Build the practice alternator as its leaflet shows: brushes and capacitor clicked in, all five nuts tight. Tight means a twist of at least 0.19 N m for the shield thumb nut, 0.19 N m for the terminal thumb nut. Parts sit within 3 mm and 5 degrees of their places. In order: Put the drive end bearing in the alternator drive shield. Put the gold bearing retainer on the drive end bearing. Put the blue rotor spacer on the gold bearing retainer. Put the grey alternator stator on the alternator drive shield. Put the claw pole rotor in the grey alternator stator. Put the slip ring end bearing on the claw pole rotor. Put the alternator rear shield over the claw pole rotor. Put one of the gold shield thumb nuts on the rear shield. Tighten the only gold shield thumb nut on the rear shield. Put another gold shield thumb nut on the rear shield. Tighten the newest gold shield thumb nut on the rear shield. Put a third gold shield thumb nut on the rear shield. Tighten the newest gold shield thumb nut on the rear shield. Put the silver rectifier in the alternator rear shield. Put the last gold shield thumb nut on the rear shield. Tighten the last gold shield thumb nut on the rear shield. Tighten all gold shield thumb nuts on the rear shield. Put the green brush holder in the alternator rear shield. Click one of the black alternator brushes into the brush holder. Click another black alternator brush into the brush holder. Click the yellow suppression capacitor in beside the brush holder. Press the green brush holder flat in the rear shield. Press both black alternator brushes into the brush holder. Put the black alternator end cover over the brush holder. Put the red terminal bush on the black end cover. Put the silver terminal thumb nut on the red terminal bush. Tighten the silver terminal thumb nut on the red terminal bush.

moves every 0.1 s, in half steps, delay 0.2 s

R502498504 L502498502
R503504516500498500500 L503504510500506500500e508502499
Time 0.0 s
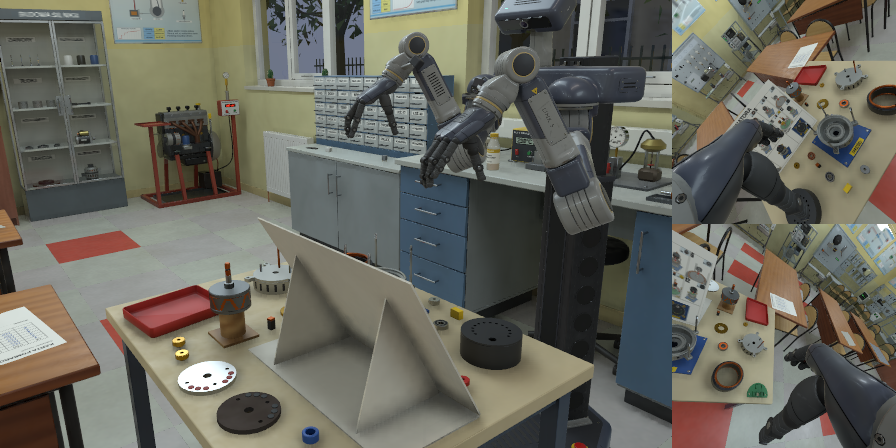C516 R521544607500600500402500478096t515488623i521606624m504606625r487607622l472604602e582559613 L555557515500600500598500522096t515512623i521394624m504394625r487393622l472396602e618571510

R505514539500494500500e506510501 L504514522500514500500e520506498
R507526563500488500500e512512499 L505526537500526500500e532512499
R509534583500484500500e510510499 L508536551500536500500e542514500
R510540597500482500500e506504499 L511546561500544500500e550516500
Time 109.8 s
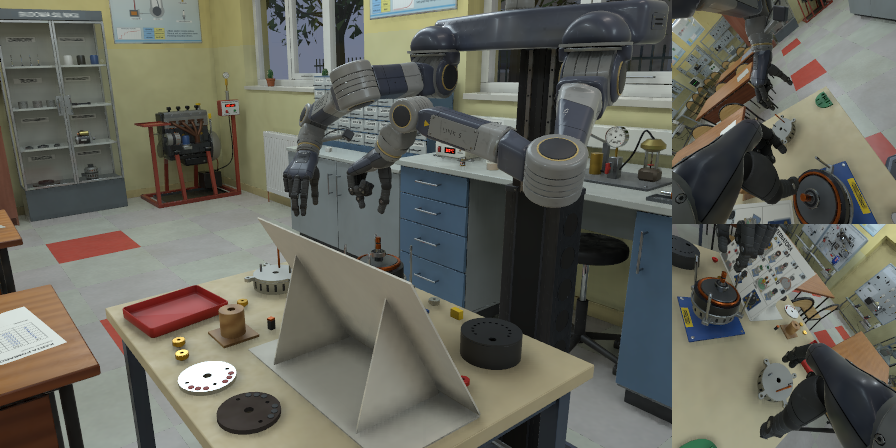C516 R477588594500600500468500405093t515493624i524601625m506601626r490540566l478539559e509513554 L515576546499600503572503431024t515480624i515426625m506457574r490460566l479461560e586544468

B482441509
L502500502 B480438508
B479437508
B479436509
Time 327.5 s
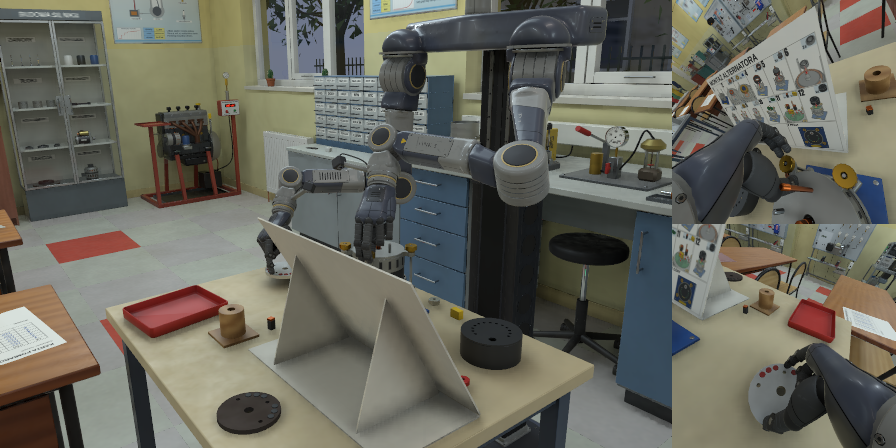C516 R462624583528592473430500428054t515501625i516593626m507545563r490543556l478541551e540585629 L513595517500600501530499595033t515478625i523430625m507429625r490460566l478461560e582552494

Le516556552
Le513552553
Le511546555
Lt500501500e511542557
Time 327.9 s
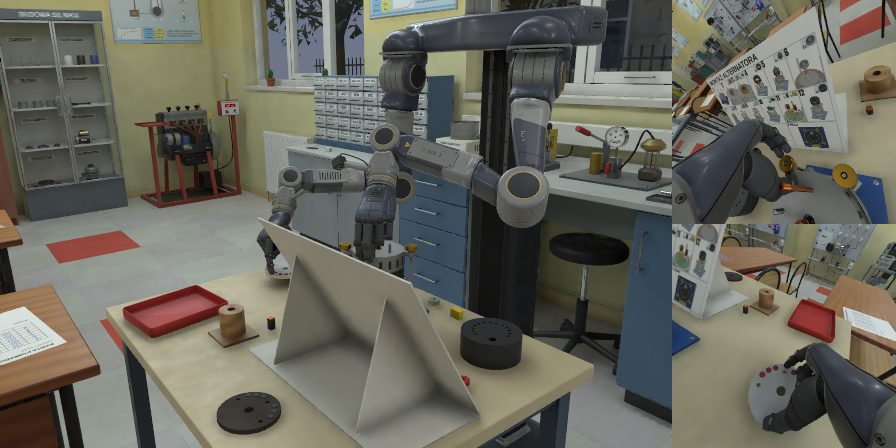C516 R462624583528592473430500428054t515501625i516593626m507545563r490543556l478541551e540585629 L513595517500600501530499595032t515477625i523430625m507429625r490460566l478461560e587568508

Le509536557
Le507532557
Le505528555
L504500500e503524552
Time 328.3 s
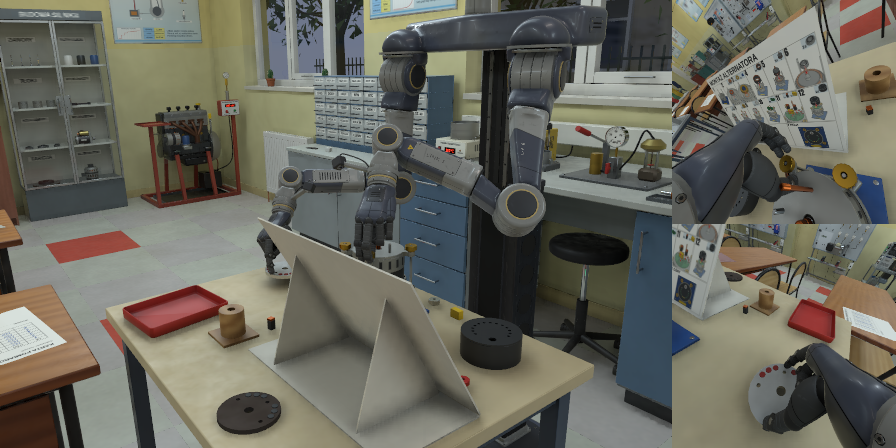C516 R462624583528592473430500428054t515501625i516593626m507545563r490543556l478541551e540585629 L513595517500600501530499595033t515477625i523430625m507429625r490460566l478461560e588575517

Le502520550
Le500516548
Lt500496500i500503500m500504500e498512544
L502500500500502500500t500487500i500511500m500512500
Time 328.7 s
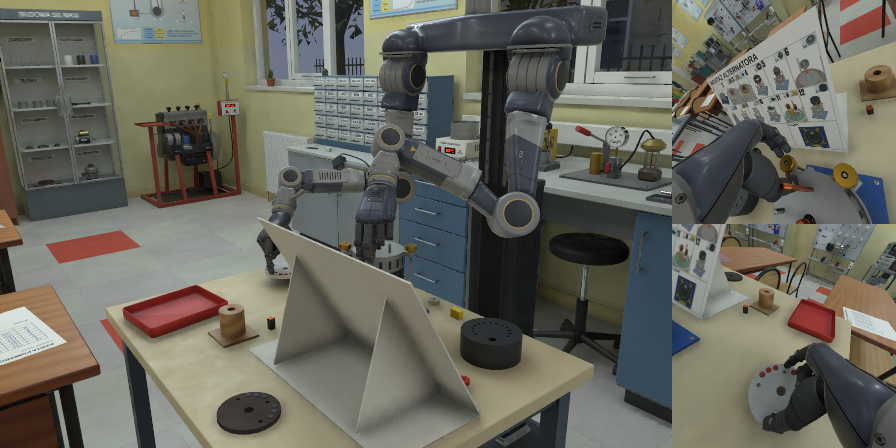C516 R462624583528592473430500428054t515501625i516593626m507545563r490543556l478541551e540585629 L513595517500600501530499595033t515478625i523430625m507429625r490460566l478461560e589580528

L502500500500506500500t500487500i500511500m500513500
L502500500500508500500t500494499i500504500m499502499
L502502500500508500500t501486495i499504498m499506496r500500499l500500499
L502502502500506500500t503473488i498510495m499512493r500500497l501500497
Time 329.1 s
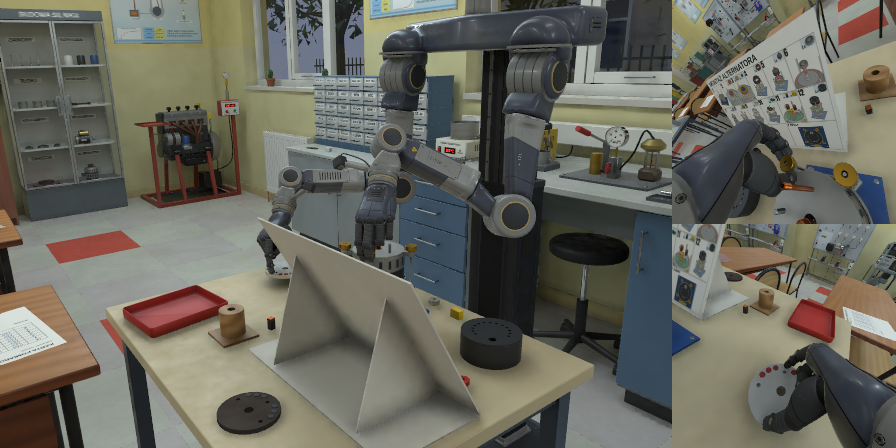C516 R462624583528592473430500428054t515501625i516593626m507545563r490543556l478541551e540585629 L513595517500600501533499595018t515471626i524438626m507437627r490460566l478461560e590582534

L502500500498508500500t504466484i498515494m499516492
L502498500498530502500t503470487i498514495m499515493r500500497l501499497
L502498498500552502500t501475490i499512496m500513494r500500497l501499497
L502498498500564502500t500477491m500513495r500500497
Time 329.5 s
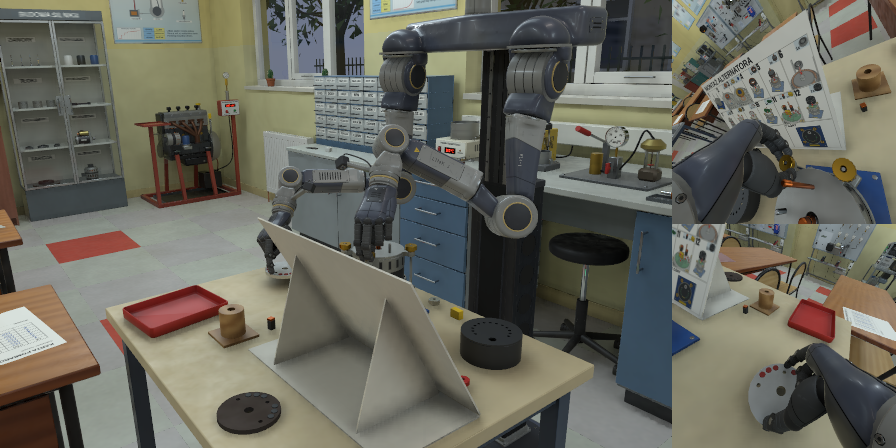C516 R462624583528592473430500428054t515501625i516593626m507545563r490543556l478541551e540585629 L513595517501600500540499592015t516468624i523438625m506437625r490460563l479461557e593583535

L502498498500566500500t500476490r500500497l500500498
L502498500500566500500t500472488i497513495m499515493r500500497l500500498
L502500500500566502500t501469486i497515495m499516493l500500498
L502498500500566502500t501467485i497515494m499517492r500499498l500499498
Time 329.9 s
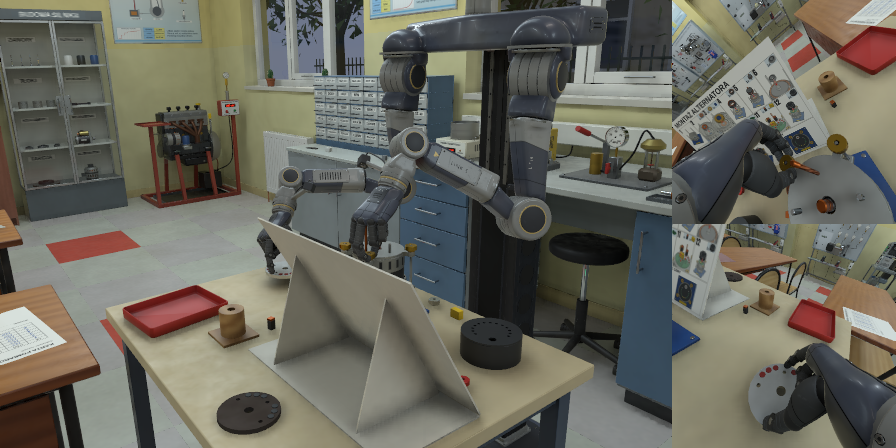C516 R462624583528592473430500428054t515501625i516593626m507545563r490543556l478541551e540585629 L513595517501600501577499563015t516468624i524438625m506438625r490460559l479460554e600585539

L502498500500566500500
L502500500500566500500i498516494
L502498498500566502500r499499499l500499499
L502498500500566500500
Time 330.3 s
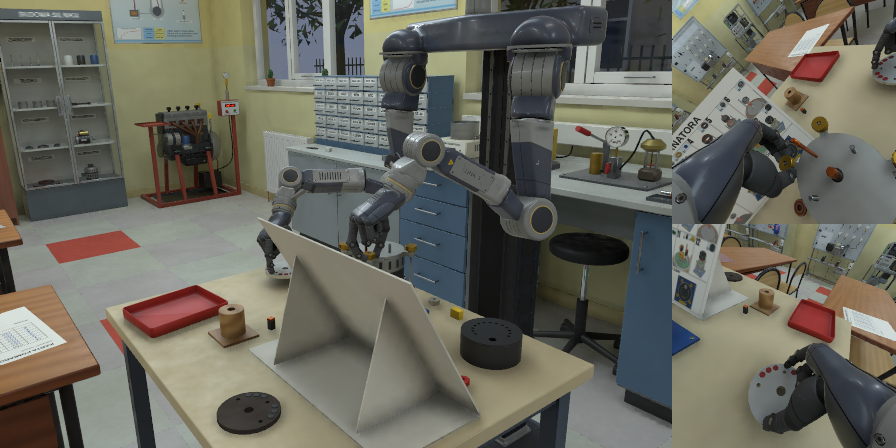C516 R462624583528592473430500428054t515501625i516593626m507545563r490543556l478541551e540585629 L513595517501600500597499525015t517468624i523438625m504439625r491459557l479459552e602585539

L500498500500564500500
L500498500502542500500t498467485m501515493r500498499
L502498500502516500500
L502498502500504500500
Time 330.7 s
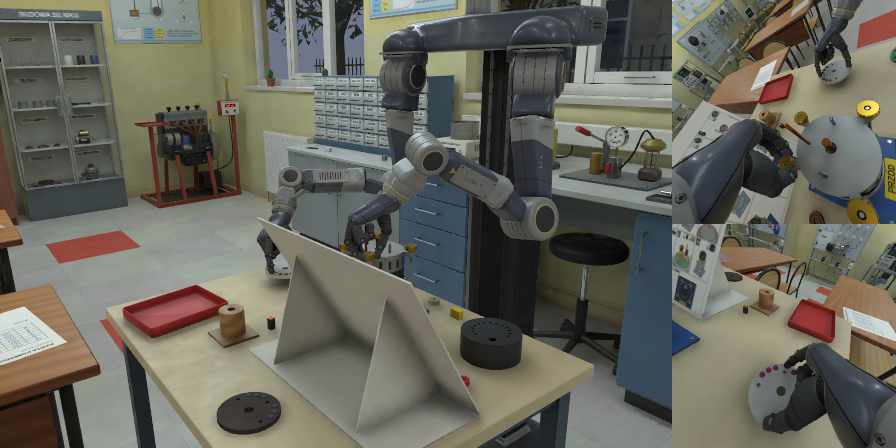C516 R462624583528592473430500428054t515501625i516593626m507545563r490543556l478541551e540585629 L513595517500600500596500473014t519468624i523438625m504440624r490459556l478458551e599582530

hold
Lt498473489i498513495m500511494
L502498502500498500500t498489497i499505499m500504498
L502498502498496500500t500501500i500499500m500499500
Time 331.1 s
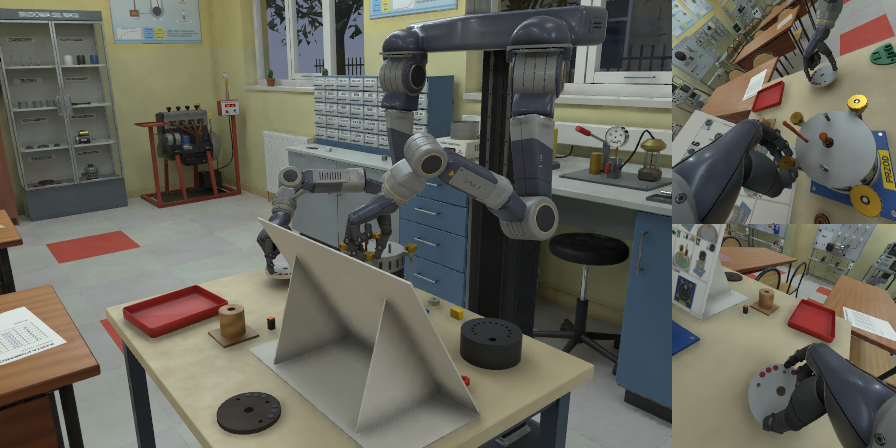C516 R462624583528592473430500428054t515501625i516593626m507545563r490543556l478541551e540585629 L513595517500600500596500470014t519468624i523438625m505440625r490457556l478458551e599582530

L502498502498496500500t500502500i500498500m500498500
L502500502500494500500t500503500i500497500m500497500
L502500502500494500500t500503500i500496500m500496500
L502500502500490500500t498506500i500495500m501493500r500501502l500501501
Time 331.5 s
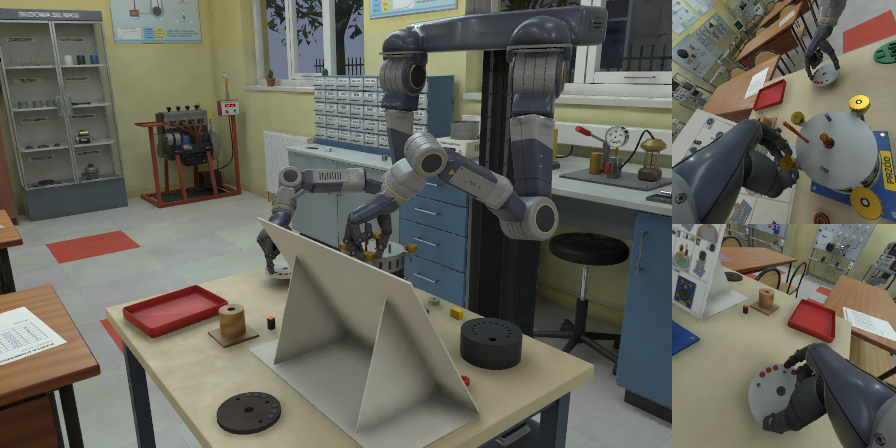C516 R462624583528592473430500428054t515501625i516593626m507545563r490543556l478541551e540585629 L513595517500600500596500473019t520471624i523436625m505437625r490457556l478458551e599583531

L502500502500464500500t497505500r500502506l500502505
L502500500500436500500t497503500r500501505l500501504
L502498502500422500500t497501500i500499500r500501503l500500504
L502498502500420500500r500502504l501501504
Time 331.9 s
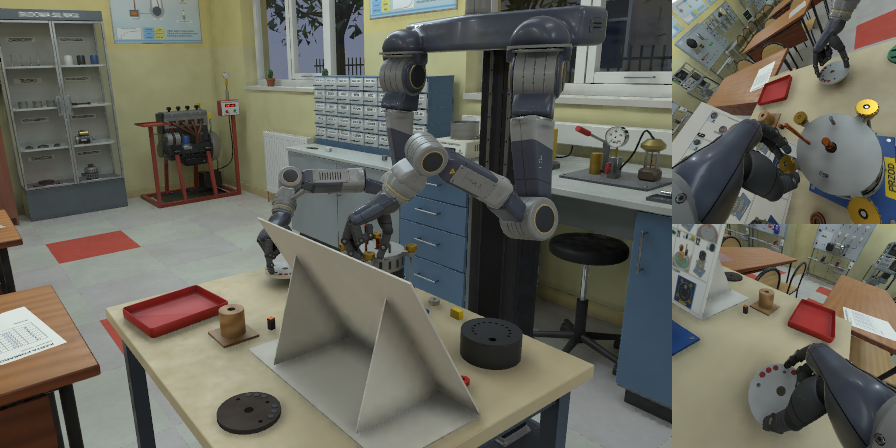C516 R462624583528592473430500428054t515501625i516593626m507545563r490543556l478541551e540585629 L513595517500600500599500487030t518476624i523431625m505431625r490458558l478460552e600583534

L502498500498418500500t499500500m501500500l501501504
L502500500498418500500
L502500502500418500500r500500502
L502500502500422500500t501497500i500502500m500503500r500499502l500500501
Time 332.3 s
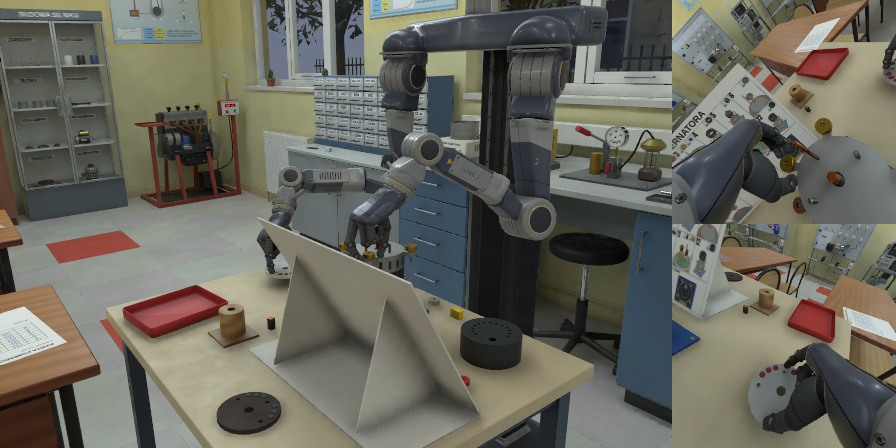C516 R462624583528592473430500428054t515501625i516593626m507545563r490543556l478541551e540585629 L513595517501600500589499545032t514477624i523430625m506430625r490461564l479461558e601585540

L500500502498452500500t501488500i500511500m500511500
L502500500498486500500m500511500
L504500500500504500500t500494500i500506500m500504500
L504502500500508500500t501490496i499501498m499503497r500500499l500500499
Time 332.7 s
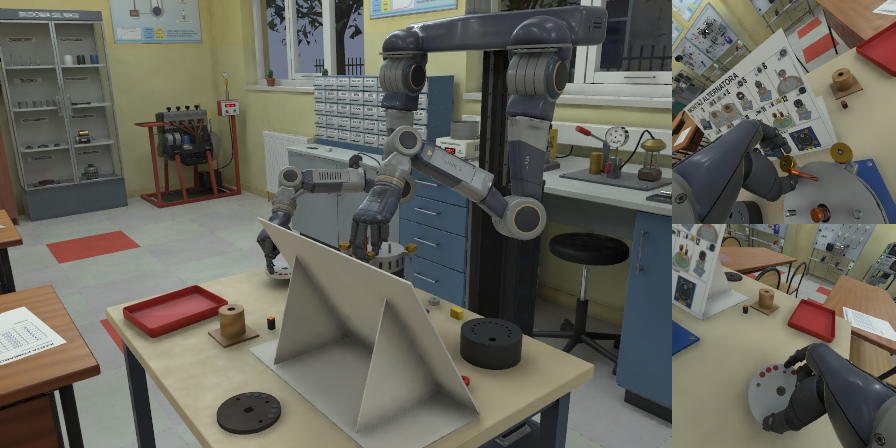C516 R462624583528592473430500428054t515501625i516593626m507545563r490543556l478541551e540585629 L513595517500600500556500583024t515473624i524434625m506434625r490460566l479461560e596584538

L504502500500508498500t502477490i498508496m499510494r500500497l501500497
L502500500500510498500t503467484i498514494m499515492
L502498498500524500500t502470487r500500497l501500497
L502498498500542502500t502472488r500500497l501500497
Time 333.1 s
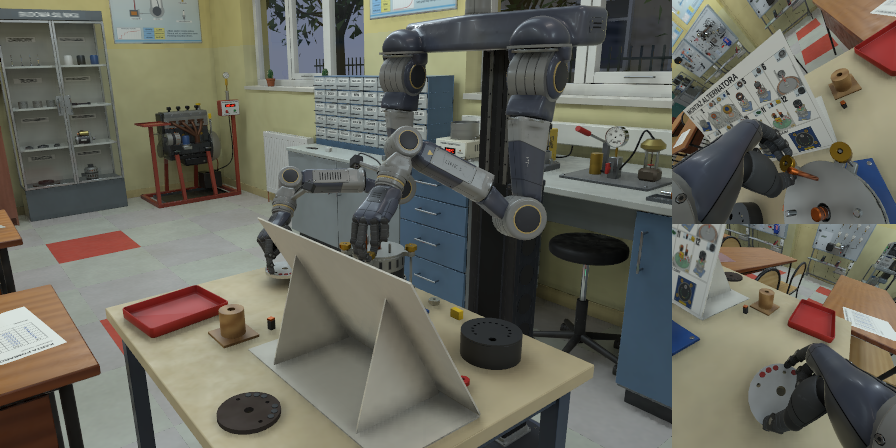C516 R462624583528592473430500428054t515501625i516593626m507545563r490543556l478541551e540585629 L513595517501600500560500580016t516468623i523437625m506437624r490460564l479461558e596584538

L502498498500550502500t501469486i497516494m500516493r500500497
L500498500500552500500t498475490i498512496m500513495r500500497l500500498
L500498500500554500500t496477491i498511496m500511496r500500497l500500498
L502498500500554500500t495474489i498513496m500511496l500500498e509498491
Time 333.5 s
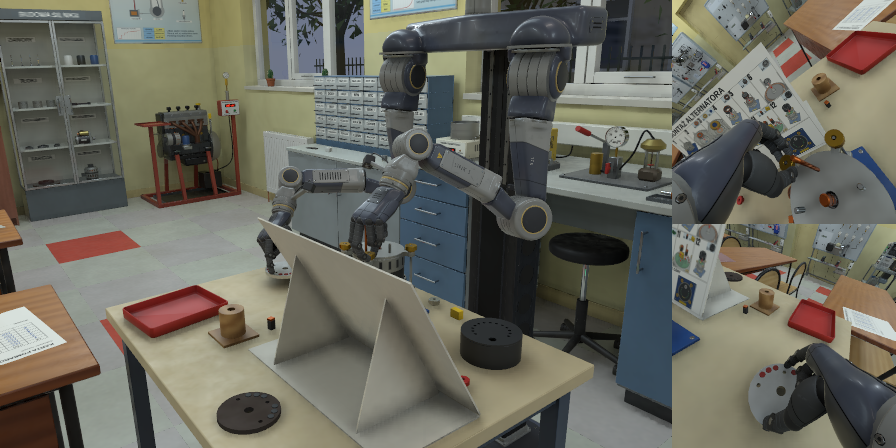C516 R462624583528592473430500428054t515501625i516593626m507545563r490543556l478541551e540585629 L513595517500600500578500562014t520467623i524438624m506438624r490460561l480461555e600585540

L502498500500552500500t495470487i498515495m500512495r500499498l500499498
L502498502502550500500t494469486i498516494m500513494
L502498502502534502500t493469486
L502498498500514502500t492470486i497513495m500514493r499499499l500499499
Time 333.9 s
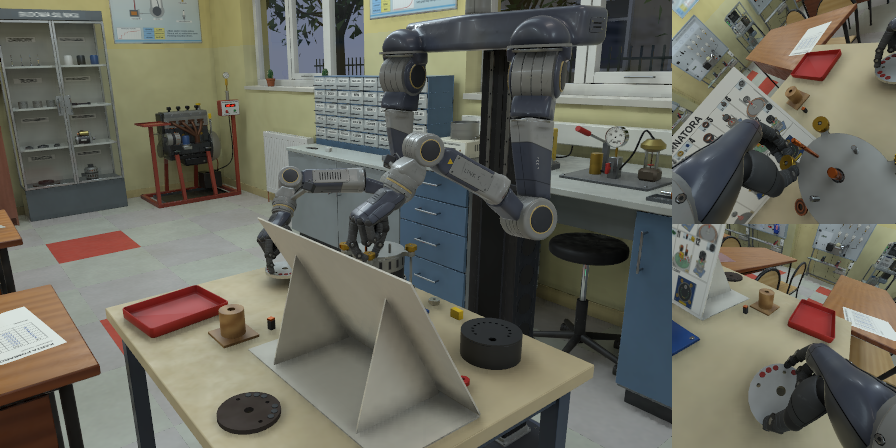C516 R462624583528592473430500428054t515501625i516593626m507545563r490543556l478541551e540585629 L513595517501600499596499528013t522467623i524438625m506440624r491460558l479460552e602585539

hold
Lt490471486r499499499l500499499
L502498498500502500500
L502498498500516500500t489471486r500498499
